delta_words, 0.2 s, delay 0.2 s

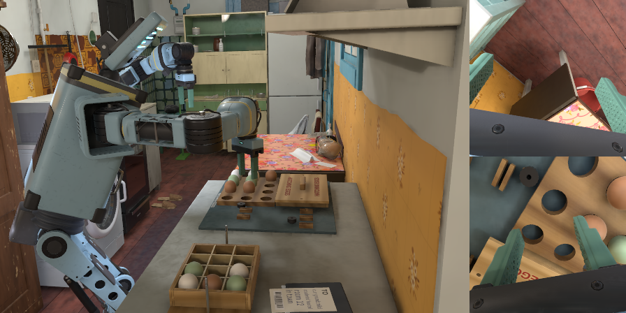R 29 425 1398, 0 100 -1, -60 1 80, 54. L -209 244 1829, 0 100 0, -42 0 91, 110. Base. Camera 540, -1 25 97, 100 3 0

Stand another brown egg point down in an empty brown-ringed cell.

R right 3 down 20 away 72 tipaway 0 L down 1 tipaway 0 B500500500
